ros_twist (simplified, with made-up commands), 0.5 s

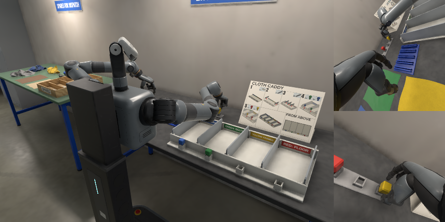R 787 -156 60, 0 0 -100, 98 -19 0, 29, tips 17 15 124, 26 77 125, 6 44 75, -13 40 67. L 480 240 204, 1 0 -100, -71 71 0, 31, tips 17 -14 123, 26 -79 125, 6 -44 75, -13 -40 67. Base. Camera -557 -752 728, 70 57 -43, 61 -79 -4

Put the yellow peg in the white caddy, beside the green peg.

right_twist: {linear: {x: -0.001, y: 0.001, z: -0.007}, angular: {x: 0.00, y: 0.00, z: 0.00}}
right_gripper: {position: 0.023}
right_thumb: {thumb_x: 0.000, thumb_y: 0.011, thumb_z: -0.001}
right_index: {index_x: 0.000, index_y: -0.010, index_z: 0.000}
right_middle: {middle_x: 0.000, middle_y: 0.000, middle_z: 0.000}
right_ring: {ring_x: 0.000, ring_y: 0.000, ring_z: 0.000}
left_twist: {linear: {x: 0.000, y: 0.000, z: 0.000}, angular: {x: 0.00, y: 0.00, z: 0.00}}
left_gripper: {position: 0.031}
left_thumb: {thumb_x: 0.000, thumb_y: 0.000, thumb_z: 0.000}
left_index: {index_x: 0.000, index_y: 0.000, index_z: 0.000}
left_middle: {middle_x: 0.000, middle_y: 0.000, middle_z: 0.000}
left_ring: {ring_x: 0.000, ring_y: 0.000, ring_z: 0.000}
cmd_vel: {linear: {x: 0.000, y: 0.000}, angular: {z: 0.000}}
